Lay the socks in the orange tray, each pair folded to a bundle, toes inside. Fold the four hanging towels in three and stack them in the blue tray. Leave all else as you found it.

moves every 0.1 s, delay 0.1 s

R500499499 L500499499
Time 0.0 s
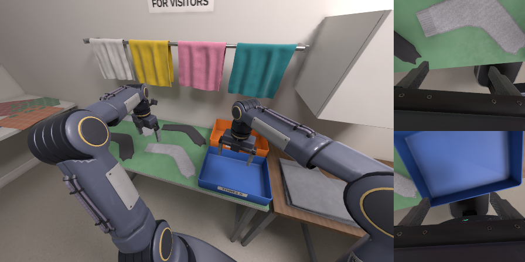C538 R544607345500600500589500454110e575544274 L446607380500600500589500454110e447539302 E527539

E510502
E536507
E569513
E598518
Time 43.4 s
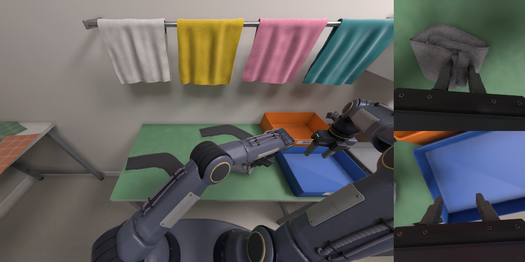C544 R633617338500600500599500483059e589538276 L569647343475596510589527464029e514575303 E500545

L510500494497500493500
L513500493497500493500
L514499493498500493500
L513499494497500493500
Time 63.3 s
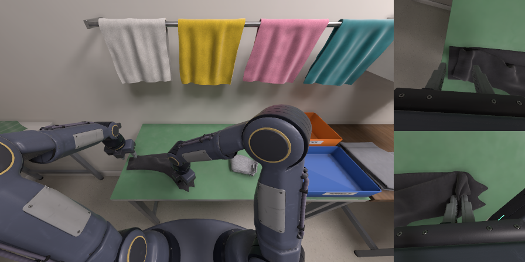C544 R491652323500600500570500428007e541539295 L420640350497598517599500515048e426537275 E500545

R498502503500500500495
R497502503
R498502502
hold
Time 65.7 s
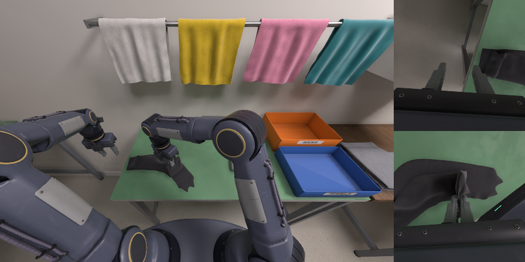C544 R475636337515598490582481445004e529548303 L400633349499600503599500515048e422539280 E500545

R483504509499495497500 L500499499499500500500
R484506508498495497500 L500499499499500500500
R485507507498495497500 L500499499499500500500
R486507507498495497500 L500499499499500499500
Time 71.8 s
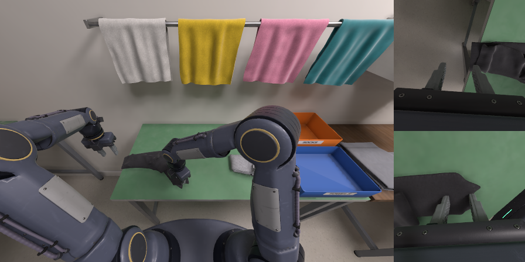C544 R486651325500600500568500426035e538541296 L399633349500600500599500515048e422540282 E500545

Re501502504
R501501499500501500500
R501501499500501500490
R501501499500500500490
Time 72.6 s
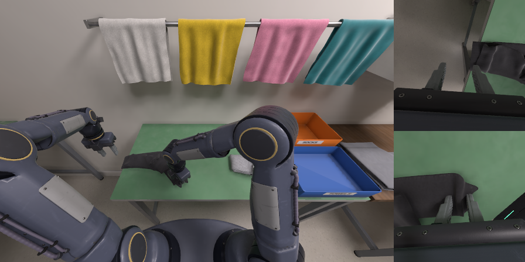C544 R486652325500600500567501426020e538541297 L399633349500600500599500515048e422540283 E500545

hold
hold
R501501499500500499492
hold
hold
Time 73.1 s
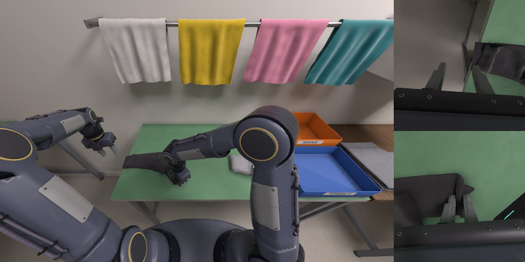C544 R486652325500600501567501426012e538541297 L399633349500600500599500515048e422540283 E500545

hold
R502501498499500500496
hold
hold
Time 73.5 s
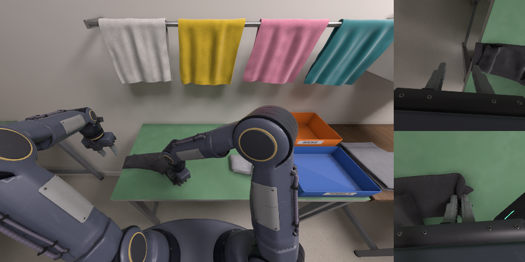C544 R486652325500600500567500426006e537541297 L399633349500600500599500515048e422540283 E500545

hold
R501501499500500500495
hold
hold
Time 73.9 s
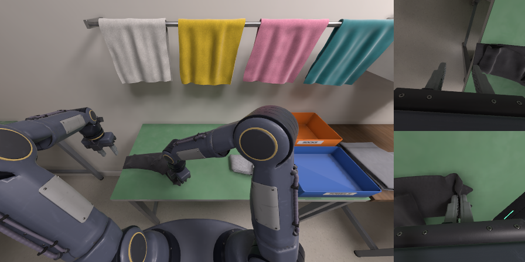C544 R486652325500600500567500426003e538541297 L399633349500600500599500515048e422540283 E500545

hold
R502500498
R503499498
R505498498
R508497498
R509497498
R510498498
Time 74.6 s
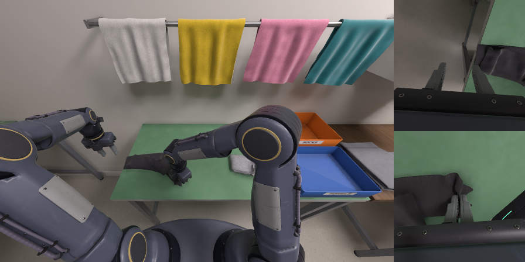C544 R488651325500600500567500426003e539541296 L399633349500600500599500515048e422540283 E500545

R508498498
hold
hold
hold
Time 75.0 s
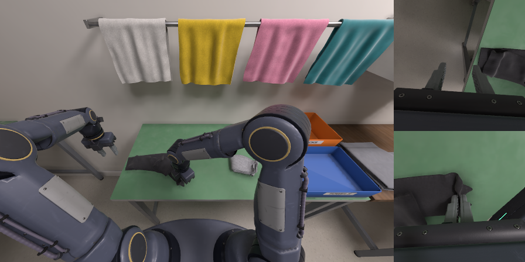C544 R490651324500600500567500426003e541540296 L399633349500600500599500515048e422540283 E500545

R501500499
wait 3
R500493500500498499500
R499487501499497498500
R497485502498497498500
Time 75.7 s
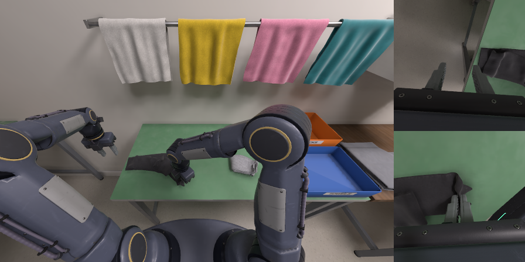C544 R490649325501600500568499427003e541540295 L399633349500600500599500515048e422540282 E500545

R497486502498497499500
R496487503498497499500
R496487504498497498500
R495488505498496497500
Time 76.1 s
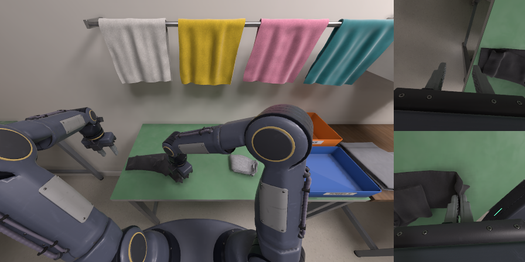C544 R488644326503600497571496430003e542539295 L399633349500600500599500515048e422540283 E500545

R493487506498495497500
R491487508498495498500
R490487510498495498500
R489489511498495497500
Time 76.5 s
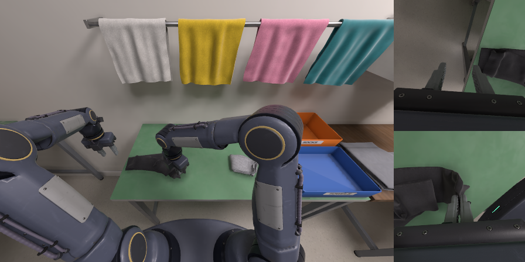C544 R485638329507600494575491435003e540541297 L399633349500600500599500515048e422540283 E500545

R489490511498495497500
R488492511498495497500
R487494511498495497500
R486498509498495497500
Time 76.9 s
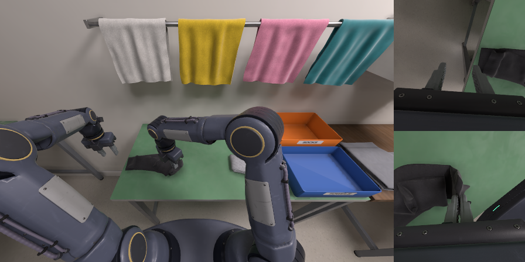C544 R480635334512599492579486441003e535544301 L399633349500600500599500515048e422540282 E500545

R486500509498495497500
R485502509498495497500
R484503509498495497500
R484504508498495497500
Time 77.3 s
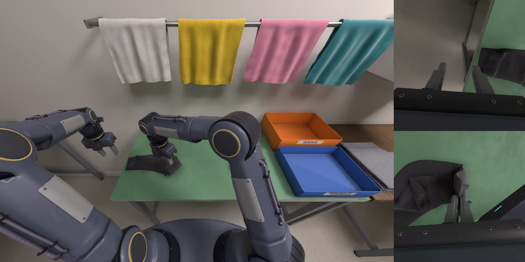C544 R473635339517598490582480447003e527550304 L399633349500600500599500515048e422540282 E500545

R484505507498495498500
R485505507498495497500
R486506507499496497500
R488507506499496498500
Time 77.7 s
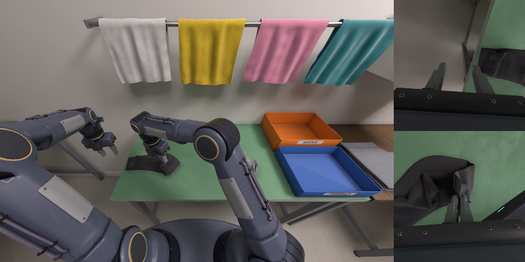C544 R466637342522597488585475454003e518558308 L399633349500600500599500515048e422540282 E500545

R489509506499497498500
R490511505499497498500
R491513505499498498500
R491515504499498498500
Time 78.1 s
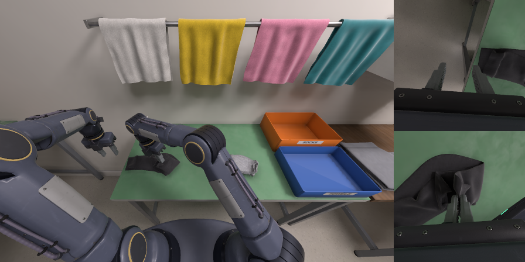C544 R462641345526596487586471458003e511566310 L399633349500600500599500515048e422540282 E500545

R492515503499498498500
R495509501500498499500
hold
hold
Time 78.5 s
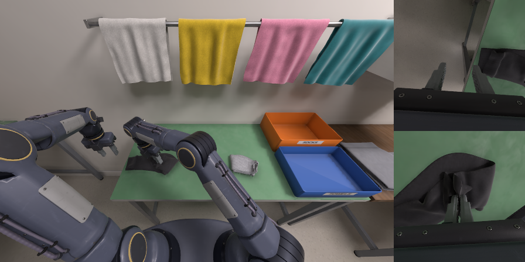C544 R459646346528595487586469460003e506573311 L399633349500600500599500515048e422540282 E500545

hold
R501500499500500500510
R500501500500500500517
R499501500
R499501500500500500522
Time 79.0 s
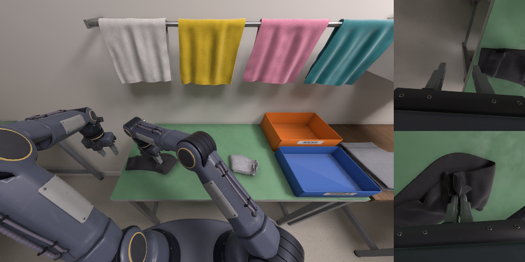C544 R458647346528595487586469460003e506573311 L399633349500600500599500515048e422540282 E500545

R497500500
R495500501500500500505
R494500502
R495498502500500501503
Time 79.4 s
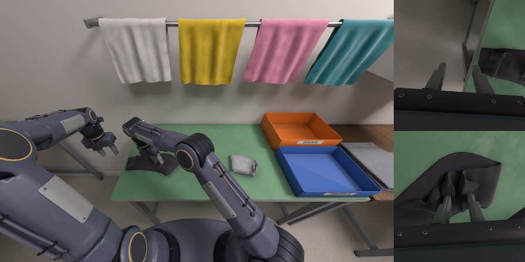C544 R457647347528595487586469460029e504575311 L399633349500600500599500515048e422540282 E500545

R496492502501501503500
R497485502503502505503
R498480501504502506500
R499477500503503507509
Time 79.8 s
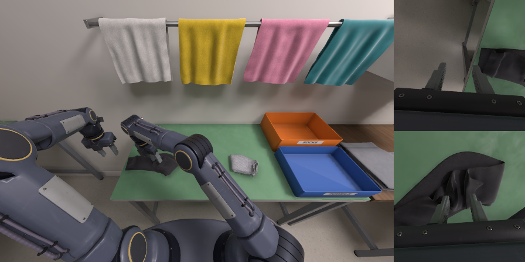C544 R455644348525596488587473458035e504575311 L399633349500600500599500515048e422540282 E500545

R506479500503507506500 L503500499
R515483500504512505508 L506501499501500500503
R527485499504514504500 L510502499
R537486497503514504509e540466497 L512502498500500499500
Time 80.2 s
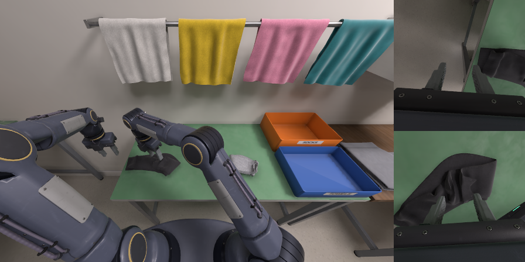C544 R457636348516598491584482449052e511565309 L400634349500600500599500515048e422540282 E500545

R545488497503513504500 L514503499
R551489498503514505508 L516505499
R552490498503514505500 L516505498
R551493498503514504508 L515504498501500499500
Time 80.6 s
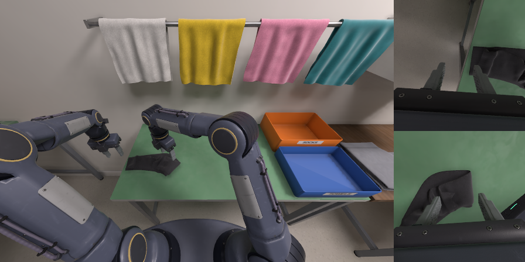C544 R474632348508600494573490432069e530550306 L405636349501600500599499515051e423540282 E500545

R549495497503515502500 L514505499
R549496497502517501507 L514505499
R550497497502518501500 L515505498500500499500
R550497497501518500508 L514504498
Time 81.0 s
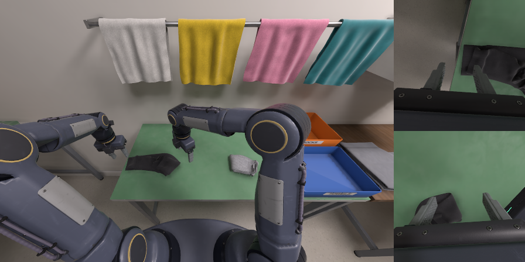C544 R495629347502600497556496417084e546541299 L411638349502600500599498515051e424539282 E500545

R552497497501518500500 L514505498500500499500
R550498498502518501507 L513505499501500499500
R548499498502518501500 L511505499501500498500
R544499498501517500504 L510505498
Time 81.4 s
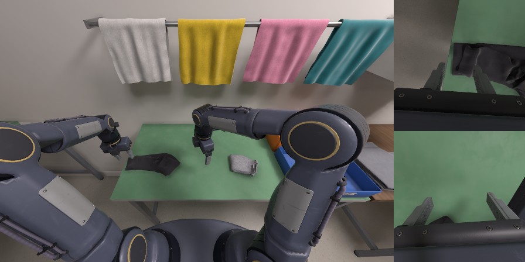C544 R515629346500600499533499405099e559536291 L416641348504600501599496515051e424539283 E500545

R540499498501515500500 L508505499
R538499498501513500503 L507505499
R535499498500512500500 L505505499
R533499499499512499503 L505505499
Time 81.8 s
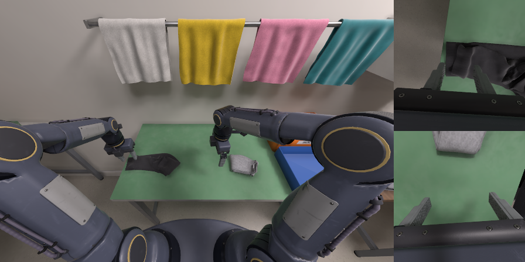C544 R532629346499600501511501401106e567534285 L420643348505600501599495515051e424540284 E500545

R531499499500512499500 L504505500
R527500498500511500500 L503504499
R517500498500507500500 L501502499
hold
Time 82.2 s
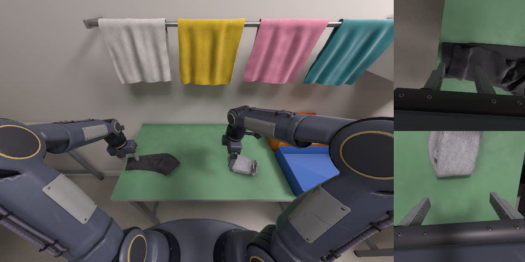C544 R545629346500600500494500400109e571534281 L421645348505600501599495515051e424540285 E500545

hold
L500500499
hold
hold
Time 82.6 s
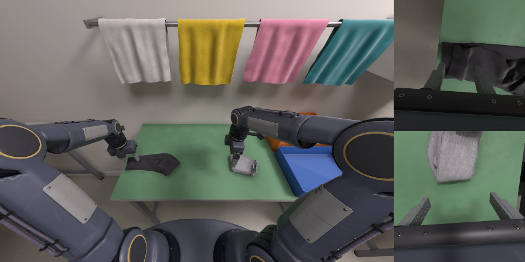C544 R547629346500600500492500400109e572534281 L421646348505600501599495515051e424540285 E500545

hold
hold
R500499499
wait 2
L499503498500500500495
L499507498500500501500
L500510498
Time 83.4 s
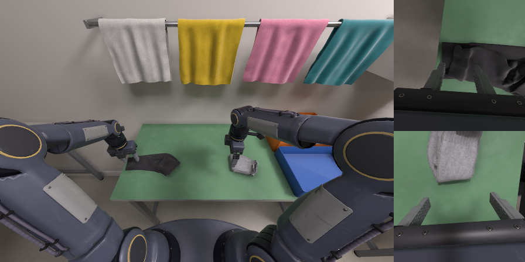C544 R546629346500600500492500400109e572534281 L421647348505600501599495515051e424540285 E500545

L501510499
L500510499
L500509499
L500506499
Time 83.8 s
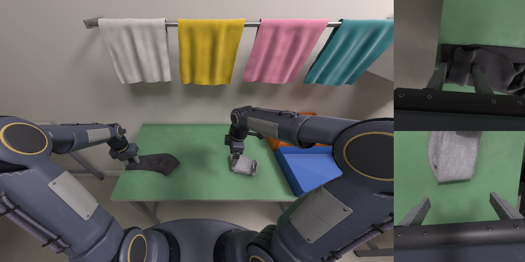C544 R546629346500600500492500400109e572534281 L421651348504600501599496515046e424541288 E500545

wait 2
L500502499500500500492
hold
L501502499
hold
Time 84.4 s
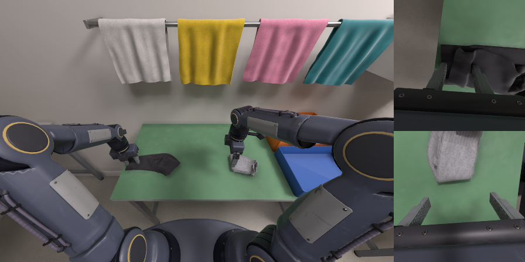C544 R546629346500600500492500400109e572534281 L421652348503600501599496515046e424542288 E500545

hold
hold
L501502499500500499490
L502502499499500499490
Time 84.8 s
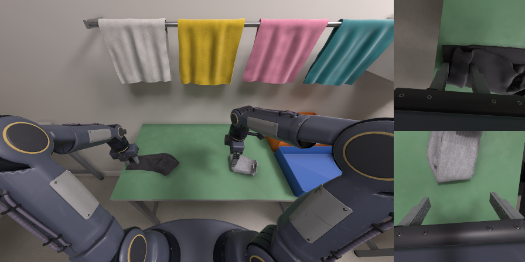C544 R546629346500600500492500400109e572534281 L421652348504600501599496515031e424542288 E500545

L503502499499500500496
hold
L504502499500500501490
L503502499
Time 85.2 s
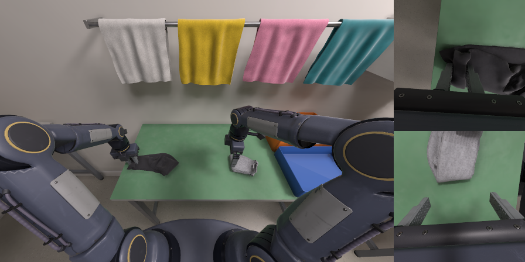C544 R546629346500600500492500400109e572534281 L421652348504600501599496515019e424542289 E500545

L503502499500500501492
L504502499
L503502499500500500496
L504502499
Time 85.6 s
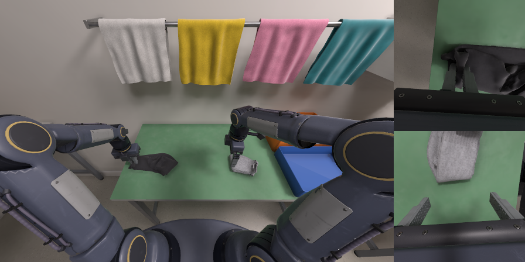C544 R546629346500600500492500400109e572534281 L423652349502600501599498515008e425541289 E500545

L504502499499500501500
L505502499
L504502499
L503502499
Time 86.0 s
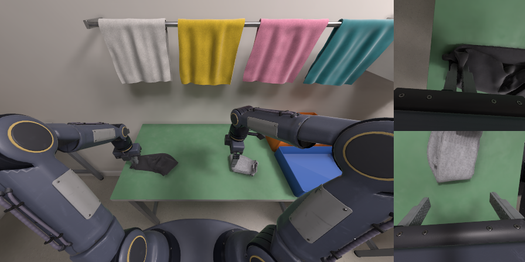C544 R546629346500600500492500400109e572534281 L424652349501600500599499515008e425541289 E500545

hold
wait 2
L502494499500501501500
L502486499500502503500
L503481500500503504500
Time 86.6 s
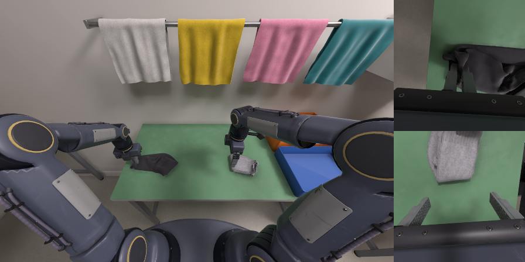C544 R546629346500600500492500400109e572534281 L424651349501600500599499515007e426541289 E500545

L503481500500502504500
L504481500500502504500
L505483500499502504500
L507483500499504505500
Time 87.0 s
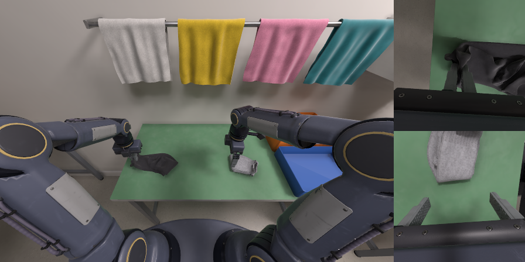C544 R546629346500600500492500400109e572534281 L425643349495600500599505511007e428539285 E500545

L509483500500505505500
L512483499500506505500
L515483499500506505500
L517484499500506505500
